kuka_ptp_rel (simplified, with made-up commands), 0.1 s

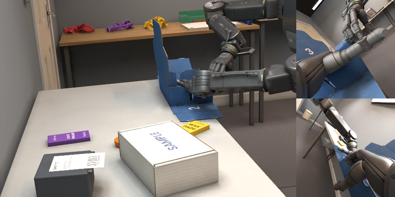R joints 89 36 -108 130 20 -45 75, 422 42 851, 22 27 -94, 59 73 35, 66, tips 12 0 105, 18 78 105, 3 78 105, -10 79 102, -23 84 88. L joints 61 43 -74 82 134 -50 -76, 529 74 808, 1 -48 -87, -9 87 -48, 39, tips 102 -1 26, 18 -52 105, 2 -53 105, -15 -122 82, -32 -104 71. Torso joints 612. Base. Camera 830 1513 1270, -9 -95 -29, -99 11 -7

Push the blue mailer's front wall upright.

R: PTP_REL {A1 -0.05, A2 0.11, A3 0.07, A4 0.61, A5 -0.16, A6 -0.52, A7 0.15}
R: GRIP(66.3)
R: SET_little({little_x -1.2, little_y 0.0, little_z 0.2})
L: PTP_REL {A1 0.00, A2 0.07, A3 0.00, A4 0.15, A5 -0.03, A6 0.06, A7 0.06}
L: GRIP(39.4)
